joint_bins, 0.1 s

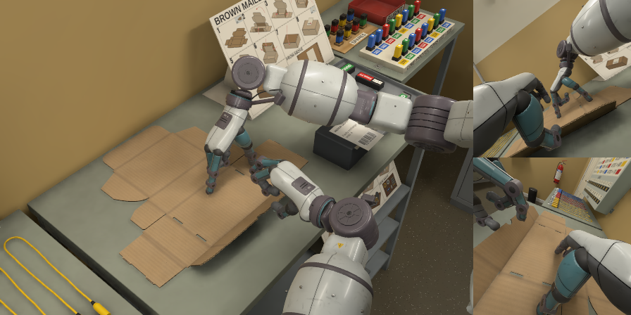R joints 73 20 -40 71 78 -86 -48, 772 -51 17, -19 2 -98, 14 99 0, 86, tips 19 -15 151, 22 128 153, 8 54 93. L joints 50 31 -63 126 -36 -76 70, 637 -8 81, 67 -2 -74, -74 3 -67, 38, tips 22 -17 143, 22 -98 145, 8 -54 93. Torso joints 467. Base. Camera 141 670 952, 48 -56 -68, -76 -65 0

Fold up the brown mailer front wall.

128 128 128 128 128 128 128 151 128 128 128 128 128 128 128 128 128 131 127 130 125 131 130 127 75 128 128 128 128 128 128 128 128 128 128 128 128 128
